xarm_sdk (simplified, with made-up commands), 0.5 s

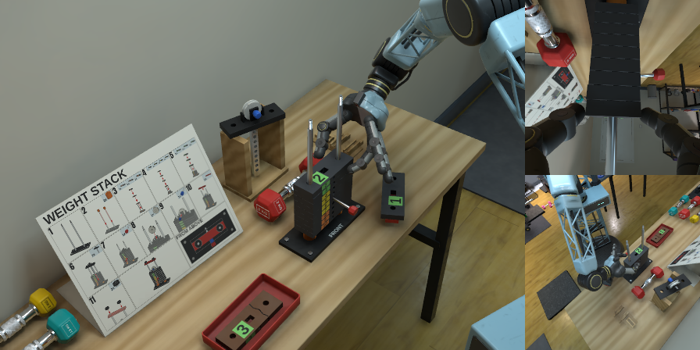R 723 117 188, -30 78 -55, -93 -36 1, 69, tips 0 -47 176, 30 125 157, 0 45 178, -30 125 157. Camera -248 825 1186, 67 -35 -66, -49 -87 -4
arm.set_servo_cartesian([723.1, 117.4, 188.1, 179.1, 56.8, -69.7])
arm.set_gripper_position(386)
arm.move_thumb(0.0, -47.3, 176.1)
arm.move_index(30.3, 124.8, 156.9)
arm.move_middle(0.0, 45.2, 177.9)
arm.move_ring(-30.3, 124.6, 157.1)

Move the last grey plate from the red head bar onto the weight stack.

arm.set_servo_cartesian([732.1, 17.6, 149.4, 179.4, 56.7, -53.3])
arm.set_gripper_position(377)
arm.move_thumb(0.0, -46.8, 175.2)
arm.move_index(30.3, 124.4, 156.9)
arm.move_middle(0.0, 44.1, 178.0)
arm.move_ring(-30.3, 124.6, 157.2)
